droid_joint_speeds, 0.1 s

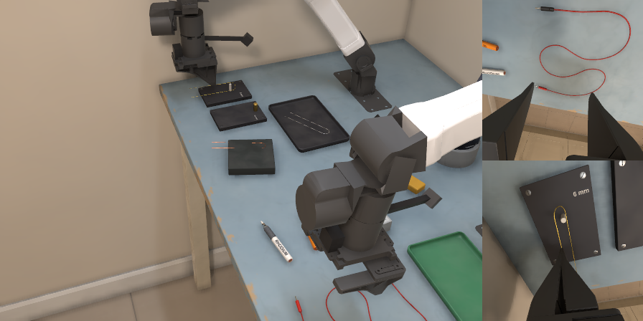R joints -15 37 74 69 90 -11, 429 -409 39, -1 0 -100, 7 100 0, 0. L joints -1 19 83 73 87 0, 398 295 115, 9 -5 -99, -1 100 -5, 75. Camera 743 718 771, -25 -72 -65, -94 33 -1

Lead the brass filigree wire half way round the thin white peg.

[0.00, 0.04, 0.14, -0.16, 0.00, 0.00, 1.00, 0.00, 0.00, 0.00, 0.00, 0.00, 0.00, 0.00]
